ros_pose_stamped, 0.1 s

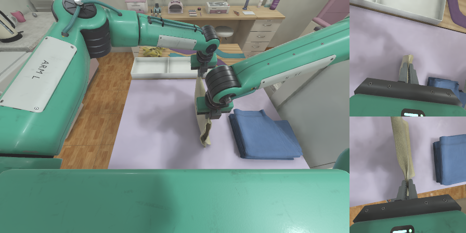R 408 -141 1071, 21 -10 -97, 1 -99 10, 7. L 672 -138 1069, 31 -8 -95, 0 -100 8, 4. Base. Head 0 56. Camera 127 -2 1490, 55 0 -83, 0 -100 0
right_pose: {position: {x: 0.4082, y: -0.1408, z: 1.0715}, orientation: {x: 0.993, y: 0.011, z: 0.105, w: 0.050}}
right_gripper: {position: 0.0065}
left_pose: {position: {x: 0.6722, y: -0.1380, z: 1.0695}, orientation: {x: 0.987, y: 0.006, z: 0.158, w: 0.041}}
left_gripper: {position: 0.0043}
base: {forward: 0.0000, left: 0.0000, turn_left: 0.000}
head: {pan: -0.001, tilt: 0.981}

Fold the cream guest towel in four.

right_pose: {position: {x: 0.4083, y: -0.1145, z: 1.0632}, orientation: {x: 0.992, y: 0.013, z: 0.104, w: 0.066}}
right_gripper: {position: 0.0041}
left_pose: {position: {x: 0.6721, y: -0.1133, z: 1.0610}, orientation: {x: 0.986, y: 0.009, z: 0.155, w: 0.058}}
left_gripper: {position: 0.0027}
base: {forward: 0.0000, left: 0.0001, turn_left: 0.000}
